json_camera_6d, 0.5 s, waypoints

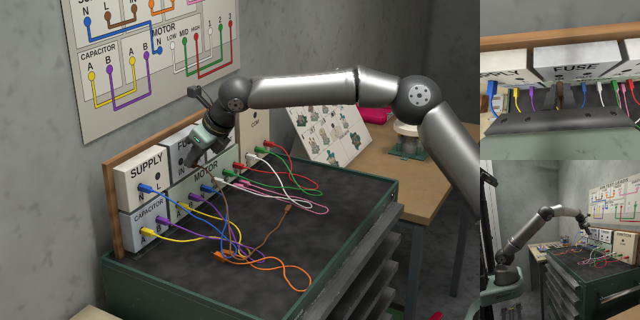R -112 0 1376, -47 61 63, 53 -38 76, 12. Camera 1732, -3 -90 -43
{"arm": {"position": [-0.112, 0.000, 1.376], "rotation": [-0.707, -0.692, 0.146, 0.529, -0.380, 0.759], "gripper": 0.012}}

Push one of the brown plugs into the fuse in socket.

{"arm": {"position": [-0.135, -0.005, 1.389], "rotation": [-0.697, -0.706, 0.131, 0.529, -0.382, 0.758], "gripper": 0.000}}
